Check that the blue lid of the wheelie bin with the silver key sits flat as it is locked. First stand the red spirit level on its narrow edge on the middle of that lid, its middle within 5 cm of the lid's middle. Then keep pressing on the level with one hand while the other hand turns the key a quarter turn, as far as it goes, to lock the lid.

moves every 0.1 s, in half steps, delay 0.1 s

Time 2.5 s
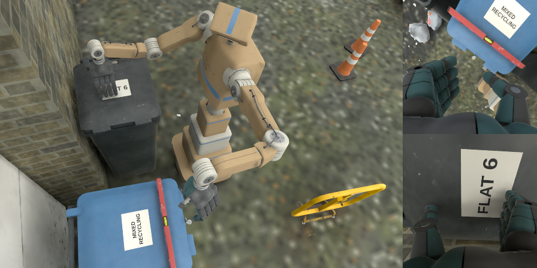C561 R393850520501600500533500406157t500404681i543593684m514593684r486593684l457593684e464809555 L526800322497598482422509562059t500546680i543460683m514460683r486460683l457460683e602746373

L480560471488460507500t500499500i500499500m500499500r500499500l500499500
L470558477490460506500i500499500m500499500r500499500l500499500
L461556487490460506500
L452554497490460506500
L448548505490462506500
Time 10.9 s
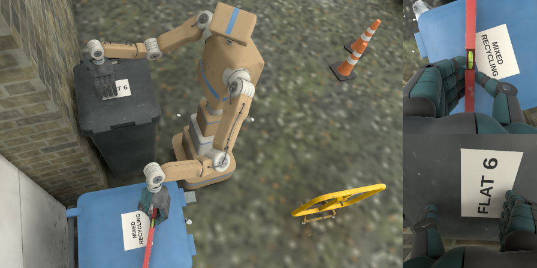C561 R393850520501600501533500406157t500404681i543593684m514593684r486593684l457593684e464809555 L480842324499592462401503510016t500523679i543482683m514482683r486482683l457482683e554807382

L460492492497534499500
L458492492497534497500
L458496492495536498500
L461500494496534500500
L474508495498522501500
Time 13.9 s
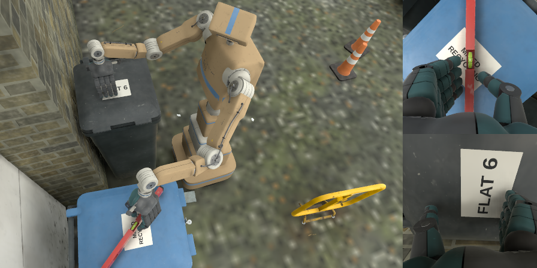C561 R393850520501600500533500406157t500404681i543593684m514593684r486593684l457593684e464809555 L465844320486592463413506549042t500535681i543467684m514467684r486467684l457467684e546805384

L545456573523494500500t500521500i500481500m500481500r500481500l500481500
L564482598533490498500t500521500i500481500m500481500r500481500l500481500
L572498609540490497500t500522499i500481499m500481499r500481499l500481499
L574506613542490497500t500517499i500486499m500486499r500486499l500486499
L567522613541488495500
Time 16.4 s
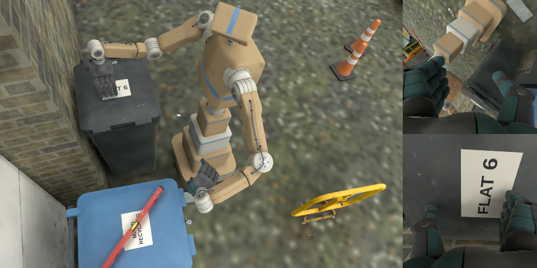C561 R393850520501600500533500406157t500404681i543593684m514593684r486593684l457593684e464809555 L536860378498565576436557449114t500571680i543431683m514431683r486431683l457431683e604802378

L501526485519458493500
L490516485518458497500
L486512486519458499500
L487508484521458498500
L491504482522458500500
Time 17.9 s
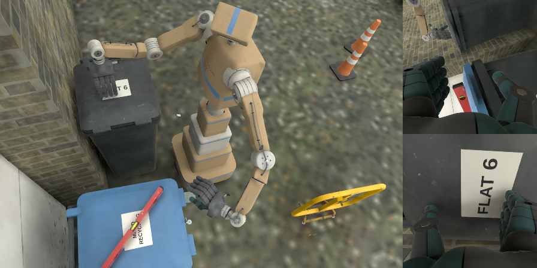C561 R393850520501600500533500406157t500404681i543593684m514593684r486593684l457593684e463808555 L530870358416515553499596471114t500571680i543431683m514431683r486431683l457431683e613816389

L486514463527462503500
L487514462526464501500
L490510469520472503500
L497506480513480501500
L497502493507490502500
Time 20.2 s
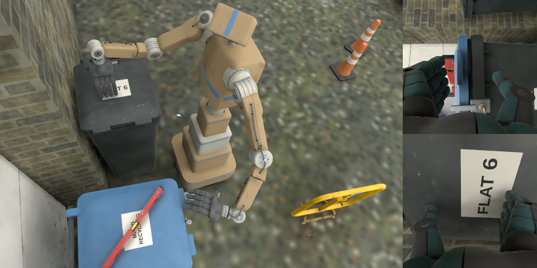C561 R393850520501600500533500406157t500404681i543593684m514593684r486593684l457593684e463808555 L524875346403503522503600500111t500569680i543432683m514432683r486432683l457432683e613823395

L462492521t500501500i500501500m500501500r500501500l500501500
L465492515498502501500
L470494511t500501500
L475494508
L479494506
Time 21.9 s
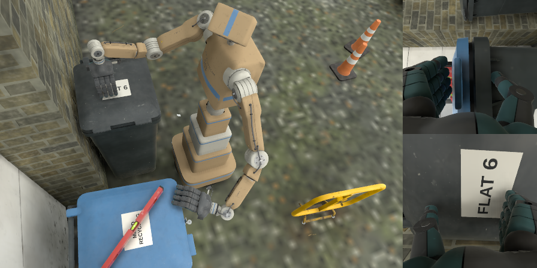C561 R393850520501600500533500406157t500404681i543593684m514593684r486593684l457593684e463809555 L509874351403503525503600499099t500564680i543439683m514439683r486439683l457439683e608826395

Lt500494500i500505500m500501500r500501500l500501500
L502496504t500494500i500501500
Lt500494500
Lt500494500
Lt500494500
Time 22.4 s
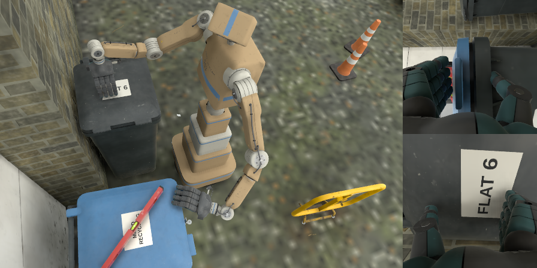C561 R393850520501600500533500406157t500404681i543593684m514593684r486593684l457593684e463808555 L509874351403503525503600499090t500556680i543440683m514440683r486440683l457440683e609826395

Lt500499500i500501500
Lt500492500i500504500m500504500r500504500l500504500
Lt500483498i500508500m500508500r500508500l500508500
Lt500476497i500512500m500512500r500512500l500512500
hold
L502494504500500500500t500476497i500513500m500513500r500513500l500513500
L500488504i500512500m500512500r500512500l500512500
L497482504
L496470504
L493458504
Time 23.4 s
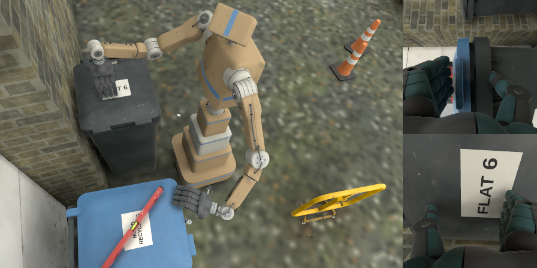C561 R393850520501600501533500406157t500404681i543593684m514593684r486593684l457593684e463809555 L509874351403504525503600499086t500555680i543443684m514443684r486443684l457443684e610825395

L492454502
L491452504
L487454513500500504500
L482456527500496504500
L474454542500494504500t500464497
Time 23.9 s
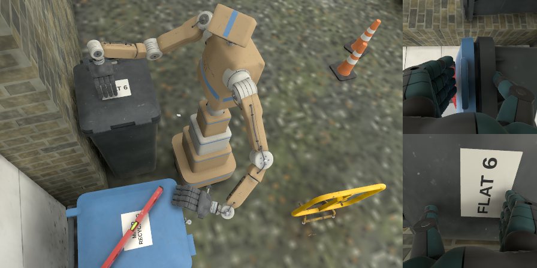C561 R392850519501600501533500406157t500404681i543593684m514593684r486593684l457593684e464809556 L509871351403505524505600499088t500566680i543452684m514452684r486452684l457452684e615822395

L470452555501492506500
L467450563503492505500
L468448561503492505500
L469450558503492505500t500459497
L471454559503492505500
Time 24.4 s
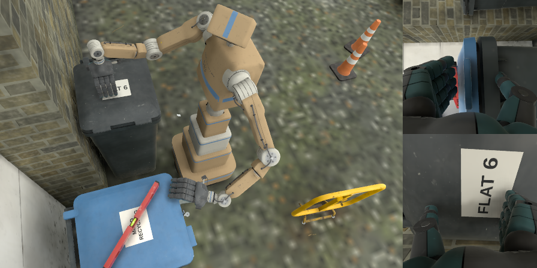C561 R392850520501600501533500406157t500404681i543593684m514593684r486593684l457593684e464809556 L503869360401506513506600498093t500572679i543453683m514453683r486453683l457453683e625822400

L475458562502494504500
L475460562503494505500
L473460558503496505500
L477460547501498506500
L484460535501500506500
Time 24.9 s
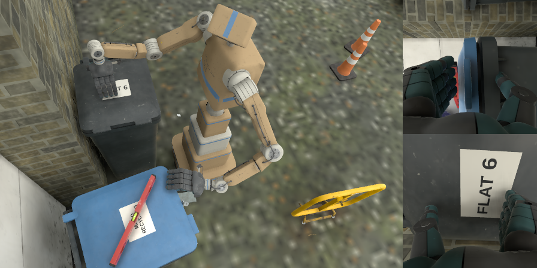C561 R393850520501600501533500406157t500404681i543593684m514593684r486593684l457593684e464809556 L499868371400506503506600499093t500572679i543453683m514453683r486453683l457453683e631825408

hold
hold
L487460518503506505500
hold
hold
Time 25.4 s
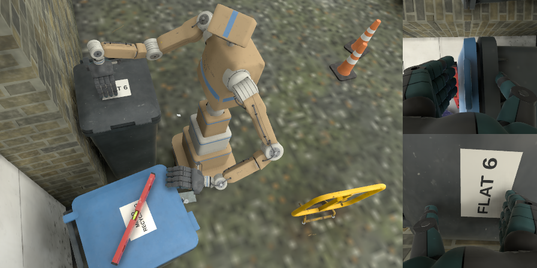C561 R393850520501600501533500406157t500404681i543593684m514593684r486593684l457593684e464809556 L498868373400506501506600499093t500572679i543453683m514453683r486453683l457453683e631826410

hold
hold
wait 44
L484460530503502505500
L478460542503498505500
L470460557502496508500
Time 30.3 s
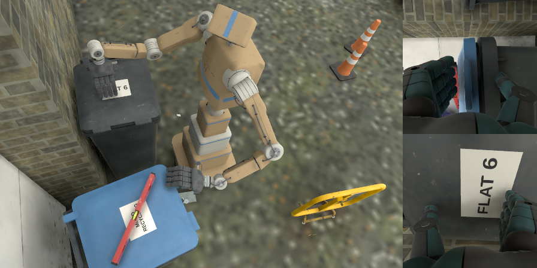C561 R393850520501600501533500406157t500404681i543593684m514593684r486593684l457593684e464809556 L498868374400507500507600499092t500571679i543453683m514453683r486453683l457453683e632826410

L467460563502494508500
L466460566503494505500
L469460564503494505500
L469460560501494506500
L470460557500494504500
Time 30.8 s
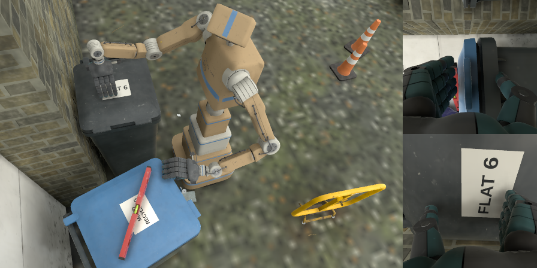C561 R392850520501600501533500406157t500404681i543593684m514593684r486593684l457593684e464809556 L492868386401505491505600500093t500572679i543453683m514453683r486453683l457453683e631835424

L469462554502494504500
L465462555502494504500
L464462554500494504500
L467462550500492504500
L468462547500494504500
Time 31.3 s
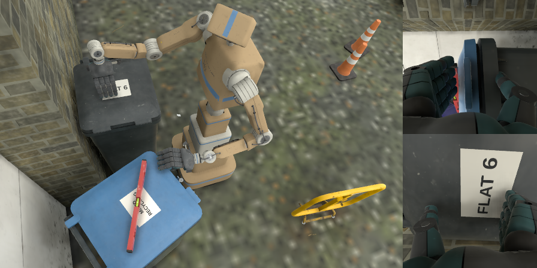C561 R392850520501600501533500406157t500404681i543593684m514593684r486593684l457593684e464809556 L484868398402505480506600500093t500572679i543453683m514453683r486453683l457453683e625845444

L465462546501494506500
L504496503500500500500
hold
hold
hold
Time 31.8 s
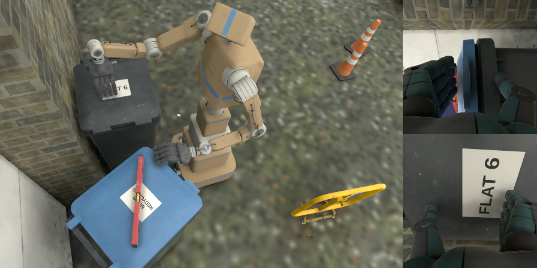C561 R392850521501600500533500405157t500404681i543593684m514593684r486593684l457593684e464809556 L480869405403506475506600501089t500568679i543453683m514453683r486453683l457453683e621849454

R504496498 L504486491
hold
L502484495
L500480496
L492476497494498501500
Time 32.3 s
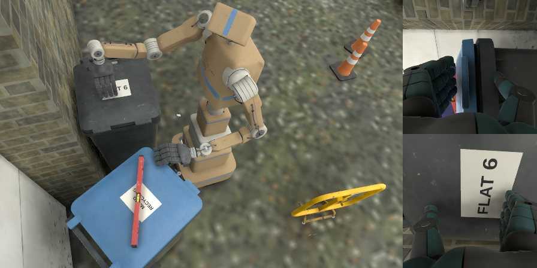C561 R393850520501600500533500406157t500404681i543593684m514593684r486593684l457593684e464809555 L480869404403507476506600503088t500566679i543453683m514453683r486453683l457453683e621849453

L487472500
L480470505495496503500
L476468510
R501498506 L472468516497496504500
L470468521498496505500
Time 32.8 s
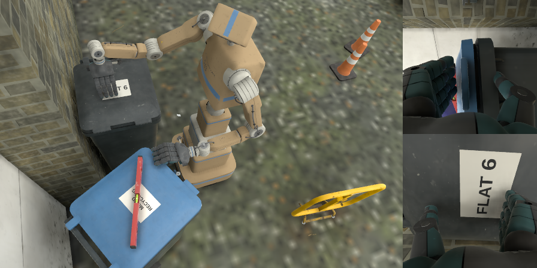C561 R393850519501600501533500406157t500404681i543593684m514593684r486593684l457593684e464809555 L478868404404508474508600501088t500566679i543453683m514453683r486453683l457453683e618850455

L470470521498496505500
L472470521499494507500
L474468515
L479468511499496507500
R504496503 L482468504
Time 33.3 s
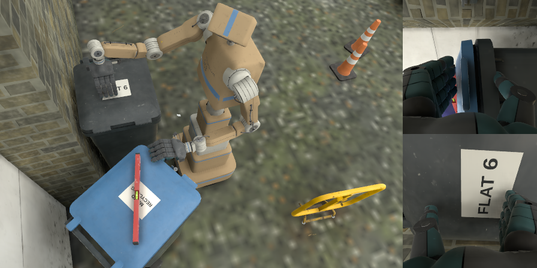C561 R393850520501600500533500406157t500404681i543593684m514593684r486593684l457593684e464809555 L473869409405509470509600501088t500566679i543453683m514453683r486453683l457453683e612852465

hold
hold
hold
Lt500468498
L497472499497500508500t500483500i500501500m500501500r500501500l500501500
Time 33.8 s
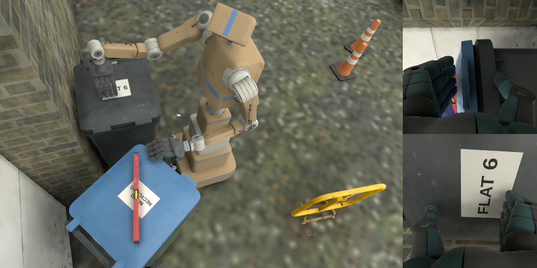C561 R393850520501600501533500406157t500404681i543593684m514593684r486593684l457593684e464809555 L471869410405509469509600502088t500566679i543453683m514453683r486453683l457453683e610852466

L499476498t500500501i500499500m500499500r500499500l500499500
L501482497497498508500t500500501
R502496504 L500490496496498506500t500498501i500497500m500497500r500497500l500497500
Lt500494501i500497500m500497500r500497500l500497500
Lt500493502i500496500m500496500r500496500l500496500
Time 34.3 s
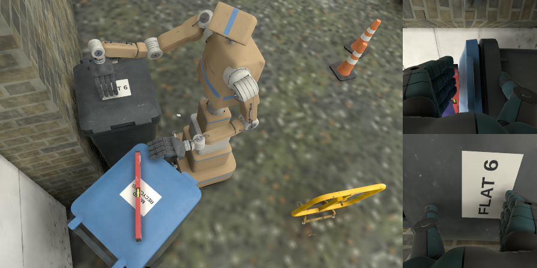C561 R393850521501600500533500406157t500404681i543593684m514593684r486593684l457593684e464809555 L472868411405506469506600502102t500579677i543451683m514451683r486451683l457451683e610852467

Lt500494503i500486500m500486500r500486500l500486500
Lt500498504i500480500m500480500r500480500l500480500
Lt500498505i500481500m500481500r500481500l500481500
L504496496t500496506
Lt500492506
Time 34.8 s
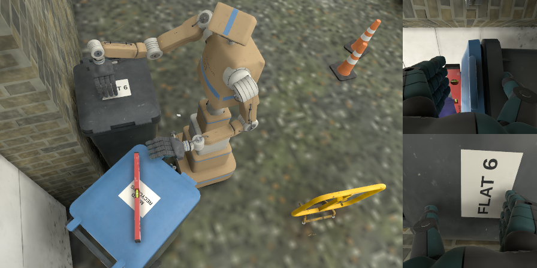C561 R393850520501600500533500406157t500404681i543593684m514593684r486593684l457593684e464809555 L471867410405505469504600501130t500587678i543431684m514431684r486431684l457431684e610852466

Lt500490505
Lt500489504
Lt500488504
Lt500488503
Lt500488503
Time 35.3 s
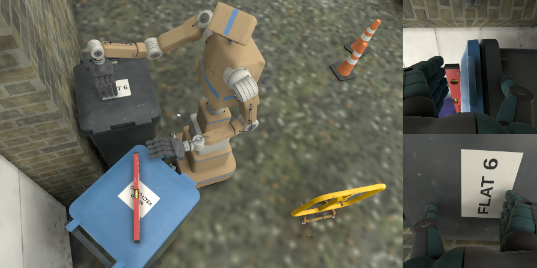C561 R393850520501600500533500406157t500404681i543593684m514593684r486593684l457593684e464808554 L471867410405505469505600501130t500585681i543428684m514428684r486428684l457428684e610852465

L503494496t500488502
Lt500488502
L504494498t500487502
Lt500487502
Lt500486502
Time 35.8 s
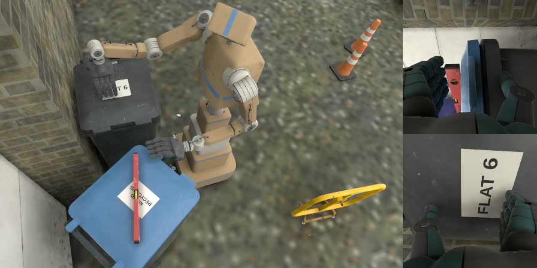C561 R393850520501600500533500406157t500404681i543593684m514593684r486593684l457593684e464809555 L471867410405504469504600500130t500584680i543428684m514428684r486428684l457428684e610853465

hold
Lt500484503
hold
Lt500483503
Lt500482503
